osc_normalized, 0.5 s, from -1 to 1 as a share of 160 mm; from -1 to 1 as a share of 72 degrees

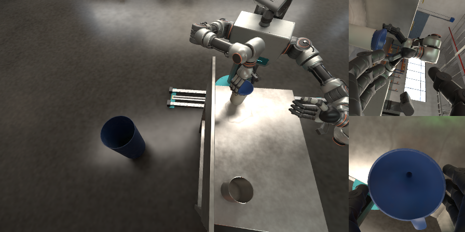R 533 30 622, 9 15 -98, 80 -59 -2, 112, tips 0 -68 144, 23 60 147, 0 61 147, -23 56 147. L 601 280 715, -9 -100 0, 19 -2 98, 64, tips 0 42 145, 23 -40 147, 0 -40 146, -23 -40 147. Base. Camera 1185 -12 1368, -38 -26 -89, -47 88 -6

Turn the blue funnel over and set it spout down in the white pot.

[-0.013, -0.021, 0.389, 0.000, 0.000, 0.000, -1.00, 0.000, -0.027, 0.003, 0.000, 0.063, 0.001, 0.000, 0.057, 0.001, 0.000, 0.076, -0.001, 0.000, 0.000, 0.000, 0.000, 0.000, 0.000, -0.03, 0.000, 0.000, 0.000, 0.000, 0.000, 0.000, 0.000, 0.000, 0.000, 0.000, 0.000, 0.000, 0.000, 0.000, 0.000]
